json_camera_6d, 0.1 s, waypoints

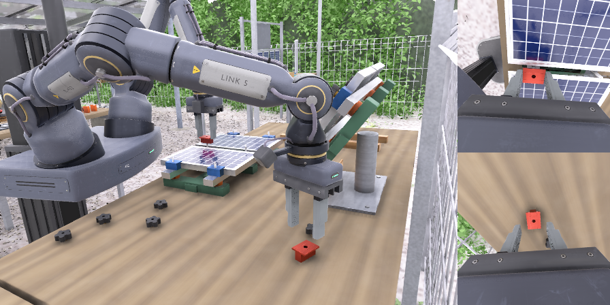R 134 126 592, 5 96 29, -61 -20 77, 46. L -71 -59 1092, 5 96 28, 87 10 -49, 40. Base. Camera 362, -5 -96 -29
{"right": {"position": [0.134, 0.126, 0.592], "rotation": [-0.794, 0.216, -0.568, -0.605, -0.198, 0.771], "gripper": 0.046}, "left": {"position": [-0.071, -0.059, 1.092], "rotation": [0.494, -0.272, 0.826, 0.868, 0.095, -0.488], "gripper": 0.040}, "base": [0.000, 0.000, 0.000]}

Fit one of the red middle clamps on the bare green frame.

{"right": {"position": [0.135, 0.126, 0.592], "rotation": [-0.794, 0.215, -0.568, -0.605, -0.198, 0.771], "gripper": 0.046}, "left": {"position": [-0.071, -0.046, 1.095], "rotation": [0.486, -0.284, 0.827, 0.872, 0.096, -0.480], "gripper": 0.001}, "base": [0.000, -0.001, 0.000]}
